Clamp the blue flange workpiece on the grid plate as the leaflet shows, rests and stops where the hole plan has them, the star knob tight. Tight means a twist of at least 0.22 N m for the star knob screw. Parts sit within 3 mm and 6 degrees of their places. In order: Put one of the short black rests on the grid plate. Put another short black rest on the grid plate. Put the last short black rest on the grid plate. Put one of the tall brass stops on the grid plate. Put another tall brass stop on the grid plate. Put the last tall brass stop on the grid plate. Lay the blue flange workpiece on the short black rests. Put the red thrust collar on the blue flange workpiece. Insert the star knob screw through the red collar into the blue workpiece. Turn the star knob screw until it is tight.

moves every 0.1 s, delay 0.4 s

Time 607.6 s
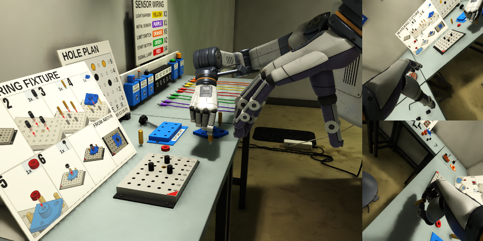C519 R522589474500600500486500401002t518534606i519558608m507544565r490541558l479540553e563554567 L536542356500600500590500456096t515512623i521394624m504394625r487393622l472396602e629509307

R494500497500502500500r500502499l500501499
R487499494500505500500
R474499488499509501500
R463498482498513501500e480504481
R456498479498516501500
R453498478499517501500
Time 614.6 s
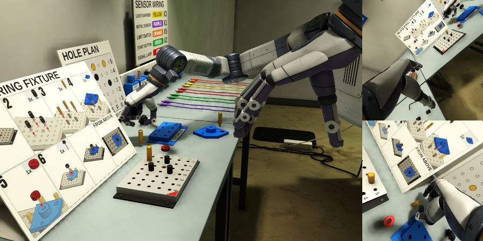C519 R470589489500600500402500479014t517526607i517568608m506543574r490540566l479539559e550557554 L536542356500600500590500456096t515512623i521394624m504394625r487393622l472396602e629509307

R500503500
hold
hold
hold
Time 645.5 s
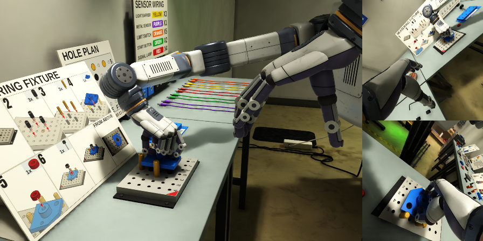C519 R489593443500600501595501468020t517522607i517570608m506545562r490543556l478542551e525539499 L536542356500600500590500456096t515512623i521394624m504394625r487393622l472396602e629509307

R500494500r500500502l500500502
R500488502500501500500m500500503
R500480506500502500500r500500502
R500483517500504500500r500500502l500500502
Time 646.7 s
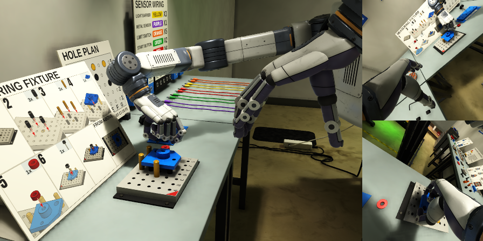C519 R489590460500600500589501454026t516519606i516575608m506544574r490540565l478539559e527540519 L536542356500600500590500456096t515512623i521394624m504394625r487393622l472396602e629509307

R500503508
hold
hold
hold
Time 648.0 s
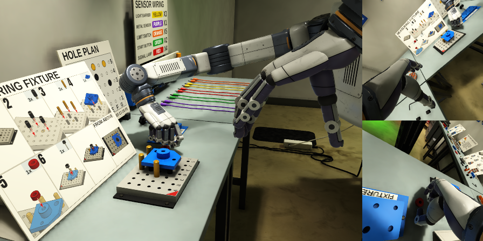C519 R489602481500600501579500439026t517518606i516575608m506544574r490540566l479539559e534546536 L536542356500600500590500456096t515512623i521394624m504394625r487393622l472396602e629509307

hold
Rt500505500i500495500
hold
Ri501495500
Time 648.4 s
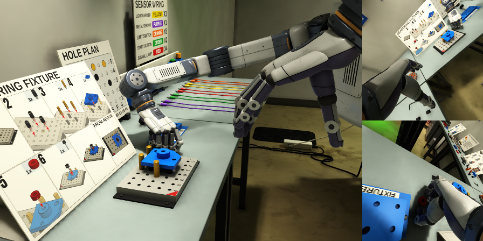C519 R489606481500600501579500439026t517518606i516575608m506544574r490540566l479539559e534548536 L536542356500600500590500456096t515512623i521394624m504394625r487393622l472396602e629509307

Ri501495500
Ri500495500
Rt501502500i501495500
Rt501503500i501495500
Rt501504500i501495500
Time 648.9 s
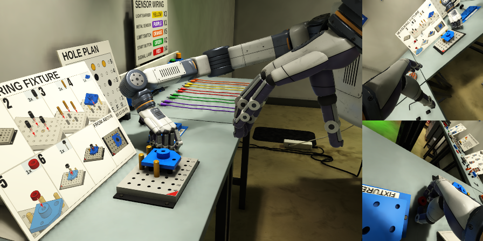C519 R489606481500600501579501439019t517523606i517570608m506544574r490540566l479539559e534548536 L536542356500600500590500456096t515512623i521394624m504394625r487393622l472396602e629509307

Ri500499500
Rt500501499i500498498
Rt500503498i501496497m500500497r500500497l500500498
hold
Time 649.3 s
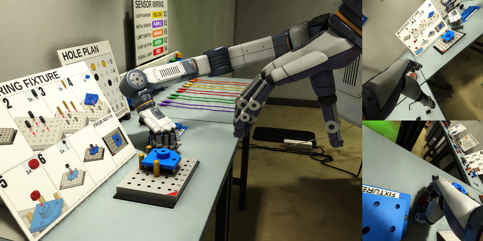C519 R489605481500600501579501439014t517525607i518565608m506544574r490540566l479539559e534548536 L536542356500600500590500456096t515512623i521394624m504394625r487393622l472396602e629509307

R500499500t500503499i501495499m500500497r500500497l501500497
R500496500i500495499m500500497r500500497
R500491500m500500497r500500497l501501498e498492502
R500485500t499501499i500496498m500500497r500500497l500500498
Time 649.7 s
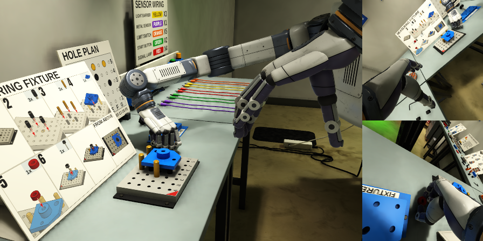C519 R489605481500600501579501439012t517526606i518564607m506544573r490540565l479539559e534547536 L536542356500600500590500456096t515512623i521394624m504394625r487393622l472396602e629509307

R500484500t499500499r500501498l500501498
R500486499
R500492500l500501500
Rm500500501r499500501
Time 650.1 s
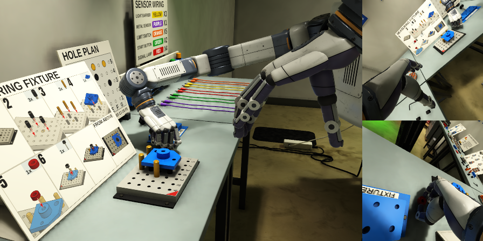C519 R489604481500600500579500439011t518528607i518564608m506544569r490540561l479539556e534546536 L536542356500600500590500456096t515512623i521394624m504394625r487393622l472396602e629509307

hold
R500499500
hold
hold
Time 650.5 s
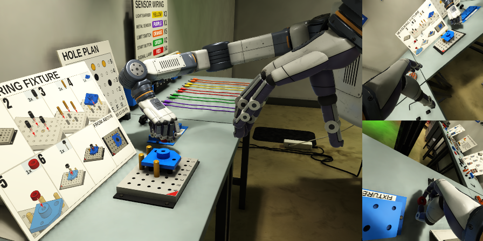C519 R489598481500600500579501439012t517527606i518563608m506544567r490541559l479540554e533544537 L536542356500600500590500456096t515512623i521394624m504394625r487393622l472396602e629509307

hold
R500498494500504500500
R500494486500508499500
R501487473500514499500
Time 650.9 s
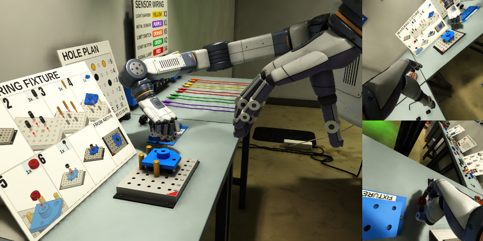C519 R489598481500600501579501439012t517527606i518563608m506544568r490541560l479541554e533544537 L536542356500600500590500456096t515512623i521394624m504394625r487393622l472396602e629509307

R500482462501520500500
R501479455501524500500
R501477452501525499500e495492492
R500477452501526499500e494489491
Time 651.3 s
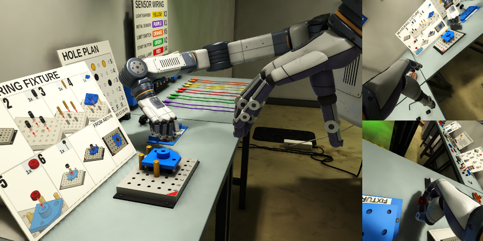C519 R489596477501600501574500433012t517527606i518563608m506544568r490541560l479541554e533544537 L536542356500600500590500456096t515512623i521394624m504394625r487393622l472396602e629509307

R500479453500525499500t500502499e493490488
R500489462500521500500m500500499r500501499
R500499473500515500500t500503499i501496499l500500499
R500508486500508500500i501495498m500500498r500501498
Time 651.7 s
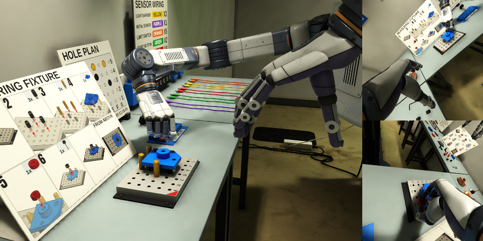C519 R489587458502600502547501412012t517527606i518563608m506544568r490541560l479541554e532542534 L536542356500600500590500456096t515512623i521394624m504394625r487393622l472396602e629509307

R500511496t500502499i501496499l500500499
R500508500t500500499i500497499
Rm500500501r500500501l501500500
Ri501496498l501500501
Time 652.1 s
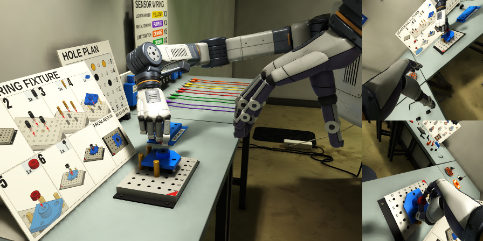C519 R489584444503600503522502402011t517528606i518564608m506544567r490542560l478541554e529539529 L536542356500600500590500456096t515512623i521394624m504394625r487393622l472396602e629509307

hold
hold
R500501500
hold
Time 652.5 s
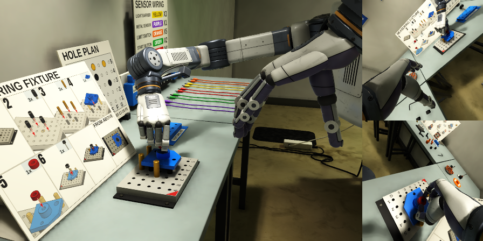C519 R489586443503600502521502402012t517527606i518564608m506544567r490542559l478541553e529541529 L536542356500600500590500456096t515512623i521394624m504394625r487393622l472396602e629509307

hold
hold
R500500500499500500500
R500501500497500501500
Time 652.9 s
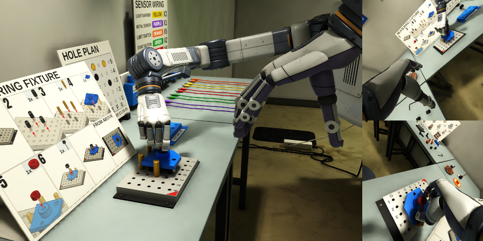C519 R489587443503600502521501402012t517527606i518563608m506544567r490542560l479541554e529541529 L536542356500600500590500456096t515512623i521394624m504394625r487393622l472396602e629509307

R499503500
R499505500
R500505500
R501505500
R500503500
hold
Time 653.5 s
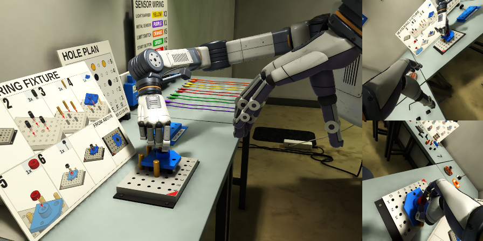C519 R489587443502600500521499402012t517527606i518563608m506544567r490542560l479541554e530542530 L536542356500600500590500456096t515512623i521394624m504394625r487393622l472396602e629509307

hold
hold
hold
Ri500498500
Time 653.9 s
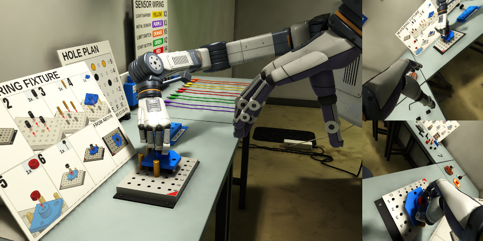C519 R489589443502600500521499402012t517527606i518563608m506544567r490542560l479541554e530543529 L536542356500600500590500456096t515512623i521394624m504394625r487393622l472396602e629509307

Rt500501500i500499500
Rt500498500i500502500
Rt500495500i500504499
Rt499490501i499511499m500500502r500499502l500499501
Rt498492500m500500504r500498503l500499503
Rt499497500m500500505r500498503l500498503
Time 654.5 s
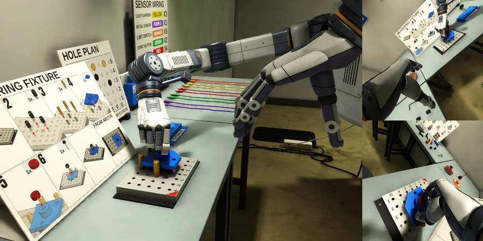C519 R489589443502600500521499402012t517527606i518564608m506544567r490542560l479541554e530543529 L536542356500600500590500456096t515512623i521394624m504394625r487393622l472396602e629509307

Ri499502500m500500504r500499503l501499503
R500498500i499500500m500500503
R500493500r500500502
R500485500l500500501
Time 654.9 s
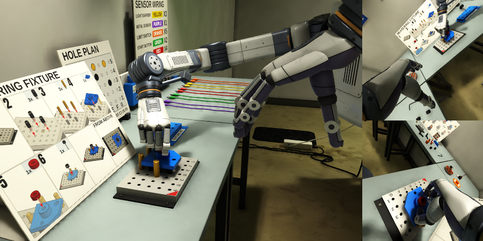C519 R489589443502600500521499402025t516518607i517573608m506544569r490541561l478540556e530543529 L536542356500600500590500456096t515512623i521394624m504394625r487393622l472396602e629509307

R500475500r500501502
R500476500
R500486500
hold
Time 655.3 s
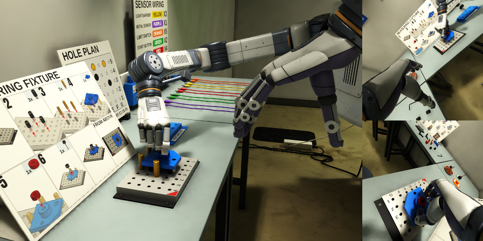C519 R489588443502600500521499402026t516518607i516575607m506544574r490540565l479539558e530543529 L536542356500600500590500456096t515512623i521394624m504394625r487393622l472396602e629509307

hold
hold
Rt500500501i500501502
Rt501496508i499507510
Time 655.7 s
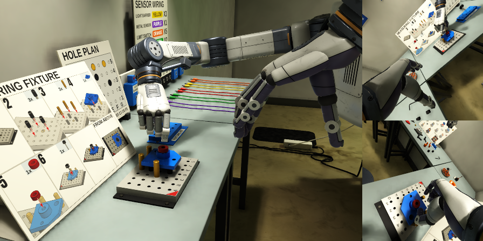C519 R489580443502600500521499402026t516518607i516575607m506544574r490541566l479539559e529539530 L536542356500600500590500456096t515512623i521394624m504394625r487393622l472396602e629509307

Rt502486515i498518516
Rt498476515i499524513
Rt498475508i500518506
Rt500483501i501508501
Rt500493499i501505499
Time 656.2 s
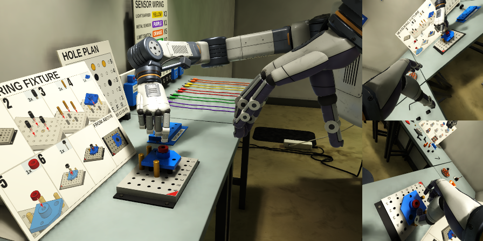C519 R489580443502600500521499402031t517516612i515580615m506544574r490541566l479539559e529539530 L536542356500600500590500456096t515512623i521394624m504394625r487393622l472396602e629509307

hold
Rt499499500
hold
hold
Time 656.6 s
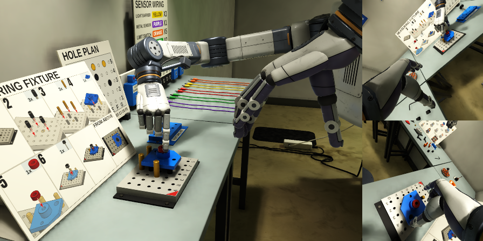C519 R489580443502600500521499402069t516489623i515603625m506544574r490541566l479539559e529539530 L536542356500600500590500456096t515512623i521394624m504394625r487393622l472396602e629509307

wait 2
R500495502500501499500t500503501i500494502
R498492508500502499500t500512502i500482502e501493507
R494494524500506498500t500511501e505493518
R490501540501511497500t500512500i500489500
R487505550501514497500t500509499i500491499
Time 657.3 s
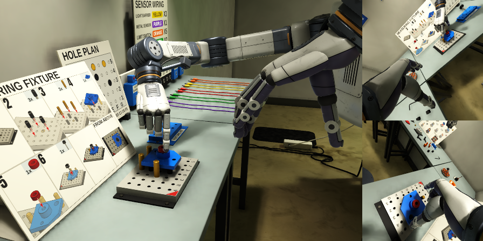C519 R489580443503600500521499402072t515488623i515606624m506544574r490541566l479539559e529539530 L536542356500600500590500456096t515512623i521394624m504394625r487393622l472396602e629509307

R487506553500514496500t500511500i500491500
R486506554500514496500t500506500i500496500
R486507555500515496500t500505500i500497500e518498530
R486507554500515496500t500504500
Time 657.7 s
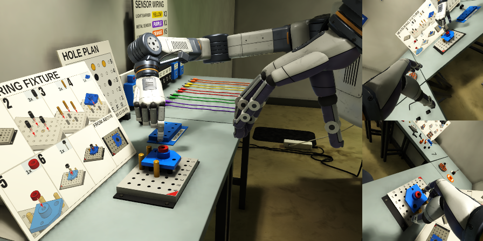C519 R486578455506600500510499400049t515502624i515587626m506544574r490541566l479539559e532537537 L536542356500600500590500456096t515512623i521394624m504394625r487393622l472396602e629509307

R486507554500514496500t500504500
R486507555500514496500t500502500i500497500r500500499
R486507555500514496500t500506500i500493500m500500498r500500497l500501498
R487507554499514496500t500502500i500498500m500500501r500499500l500501500e513497516
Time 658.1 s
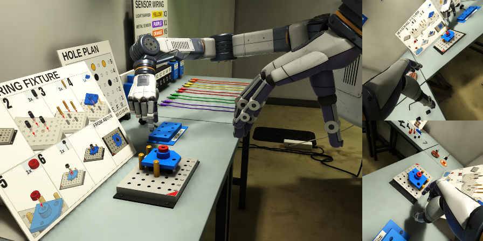C519 R481581478511599498488499401037t516510624i515580625m506544574r490541566l479539559e539538550 L536542356500600501590501456096t515512623i521394624m504394625r487393622l472396602e629508307

R486506554499515496500i500503500r500500501l500500501
R486506554499515497500t500498500
R487507554499514497500
R487507554499514497500
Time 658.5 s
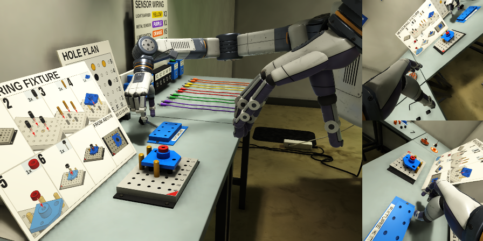C519 R476584501516599494468500405029t515515624i515575625m506544573r490541565l478539558e546538558 L536542356500600500590500456096t515512623i521394624m504394625r487393622l472396602e629508307

R487507550499513497500
R490505539499510498500
R494503526499507498500
R497501512
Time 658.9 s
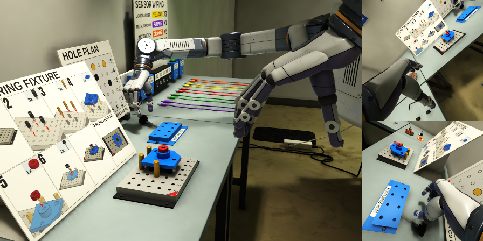C519 R470586523519597488449500414032t515514624i515579625m506544575r490540566l478539560e551538563 L536542356500600500590500456096t515512623i521394624m504394625r487393622l472396602e629509307

R499500503
R499500500
hold
R500500500
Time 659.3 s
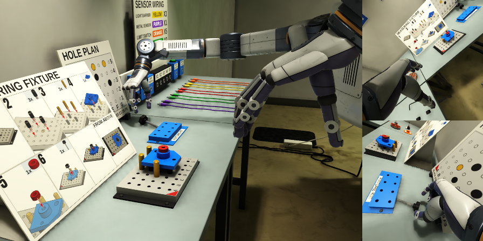C519 R467588538521596483438500422032t515514624i515579625m506544575r490540566l478539560e551538563 L536542356500600500590500456096t515512623i521394624m504394625r487393622l472396602e629509307

Re501497501
hold
hold
hold
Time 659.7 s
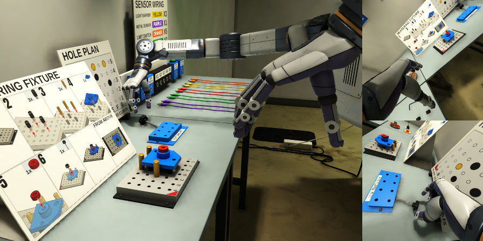C519 R467588538521596484438500422032t515514624i515579625m506544575r490540566l478539560e550538562 L536542356500600500590500456096t515512623i521394624m504394625r487393622l472396602e629509307

R500505500500499500500
R500510500500498500500
R499515500500498500500
R499517500
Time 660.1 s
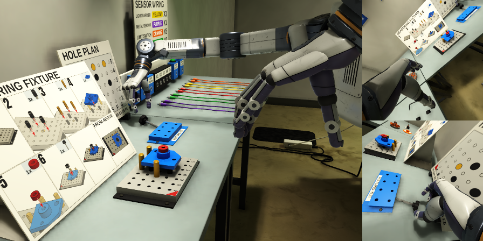C519 R467588538520597484438500422032t515514624i515579625m506544575r490540566l478539560e550538562 L536542356500600500590500456096t515512623i521394624m504394625r487393622l472396602e629509307

R500518500
R501516500
R500511500
R499506500
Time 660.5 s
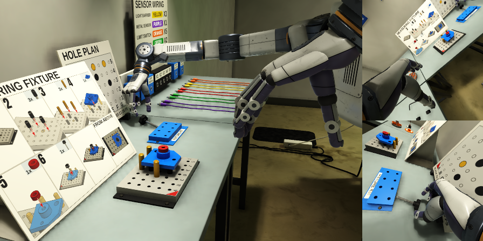C519 R467593538521597484440500420032t515514624i515579625m506544575r490540566l478539560e549539561 L536542356500600500590500456096t515512623i521394624m504394625r487393622l472396602e629509307

hold
hold
hold
Rt500506500i500495500
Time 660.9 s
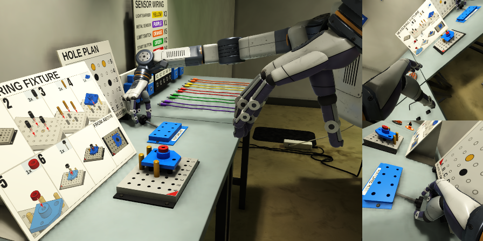C519 R467598538521596484440500420032t515514624i515579625m506544575r490540566l478539560e549542560 L536542356500600500590500456096t515512623i521394624m504394625r487393622l472396602e629509307

hold
Ri500495500
Rt500504500i500495500
Rt500504500i500495500
Ri500495500
Rt499504500i499495500
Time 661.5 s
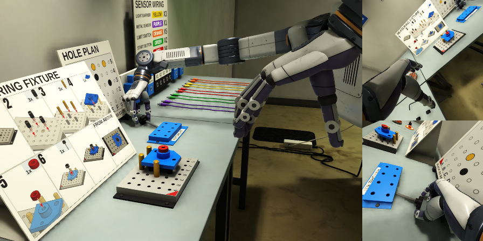C519 R467599538521597484440500420027t515518624i515576625m506544575r490540566l478539560e548542559 L536542356500600500590500456096t515512623i521394624m504394625r487393622l472396602e629509307

Rt499500500i499498500
R500499500t500507498i500493498m500500499r500500499l501500499
R500498500t501515496i502486496m500500497r500500497l501500497
R500494500t502521494i503481494
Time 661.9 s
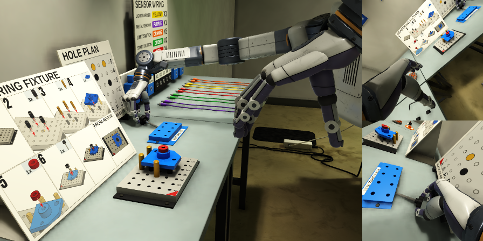C519 R467599538521597484440500420020t516522625i516570626m506544575r490540566l478539560e548542559 L536542356500600500590500456096t515512623i521394624m504394625r487393622l472396602e629509307

R500487500m500500497r500500497l501500497
R501483500i503481494m500500497r500500497l501501497
R501484500t502519495m500500497r500500497
R500488500m500500497r500500497l500500498
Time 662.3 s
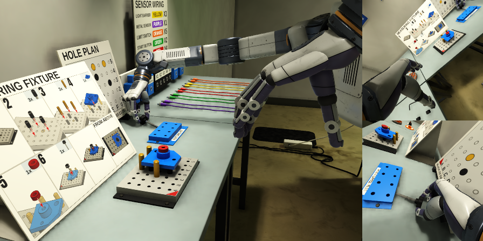C519 R467598538521597484440500420018t515523624i515568625m506544573r490540565l479539558e548542559 L536542356500600500590500456096t515512623i521394624m504394625r487393622l472396602e629509307

Rm500500497r500500497l500500498
hold
Rm500500497r500501497l500501498
hold
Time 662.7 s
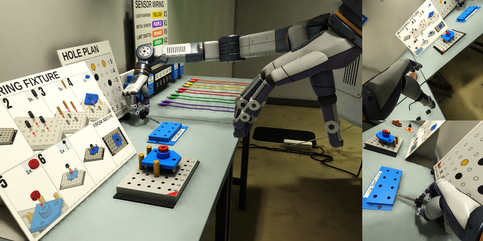C519 R467593538521597484439500420017t515524624i515568625m507544570r490540561l479540555e549540561 L536542356500600500590500456096t515512623i521394624m504394625r487393622l472396602e629509307

R500499500m500500497
R501494498501500501500m500501498r499501499l500501499
R502489493502500502500e505493508
R506486480505500506500e515490517
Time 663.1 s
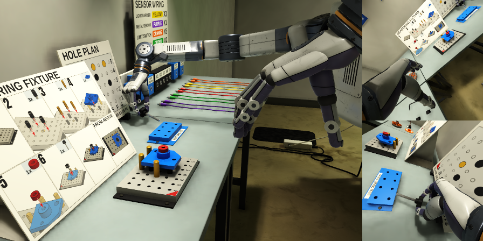C519 R467591538521597484440500420017t515524624i515568625m507544566r490541558l479540552e549539561 L536542356500600500590500456096t515512623i521394624m504394625r487393622l472396602e629509307

R510485466508500511500m500500499r500502499
R514485455510500514500
R516485450511500516500
R516485448511500517500
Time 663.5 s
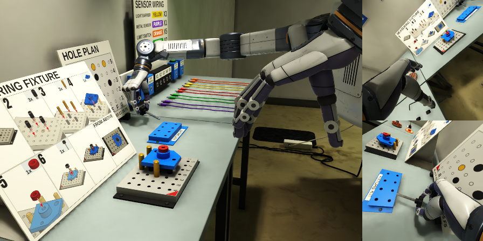C519 R467588536519597486439501420017t515524624i515568625m507545563r490542556l478541551e550538563 L536542356500600500590500456096t515512623i521394624m504394625r487393622l472396602e629509307

R516485447511500517500
R516485446511500517500e496493498
R517487446511500517500e489493493
R516487447512500516500e482496487
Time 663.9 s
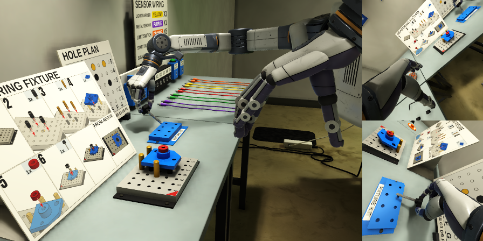C519 R472582518498600502439501421017t515524624i515568625m507545562r490543556l478541551e559535570 L536542356500600500590500456096t515512623i521394624m504394625r487393622l472396602e629509307

R515487449512500516500
R514486448512500517500
R515487448512500517500
R515486448512500517500
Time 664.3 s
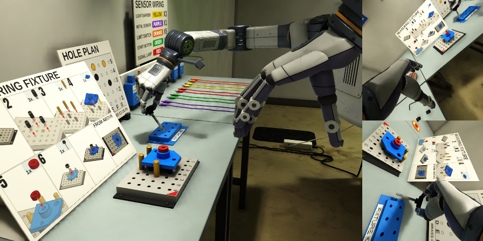C519 R477576497474595519439499421017t515524624i515568625m507545562r490543556l478541551e558531570 L536542356500600500590500456096t515512623i521394624m504394625r487393622l472396602e629509307

R515487448512500517500
R515488448512500517500e465500444
R515488449513500517500e468498438
R514489451512500516500e473495436
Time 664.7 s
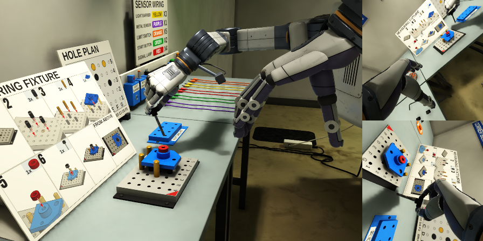C519 R482570475453581535439499420017t515524624i515568625m507545562r490543556l478541551e546533559 L536542356500600500590500456096t515512623i521394624m504394625r487393622l472396602e629509307

R513492454511500515500
R509498468508500510500
R505504484504500505500
R501506496
